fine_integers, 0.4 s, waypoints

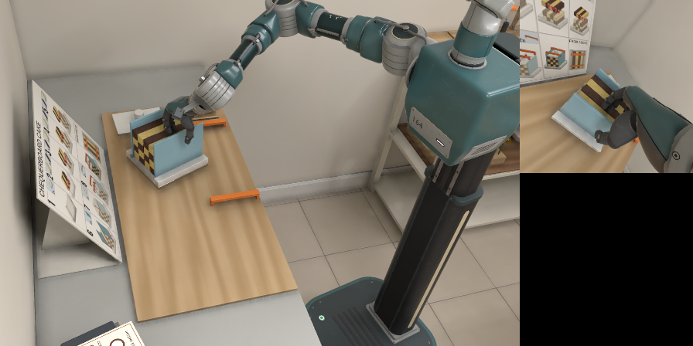R 521 -425 151, 0 -3 -100, 34 -94 3, 44, tips 15 17 124, 24 76 125, 6 76 125, -10 41 66, -22 39 59. Base. Camera 975 659 1128, -41 -61 -68, -87 48 10
52076,-42478,15057,30644,5355,-115,4421,1460,1677,12445,2389,7593,12516,592,7602,12539,-954,4073,6568,-2153,3882,5913,0,0,0

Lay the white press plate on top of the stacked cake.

52168,-43193,17786,30646,5354,-112,4395,1473,1694,12421,2384,7581,12510,588,7609,12535,-954,4073,6575,-2116,3902,5905,1,0,-4
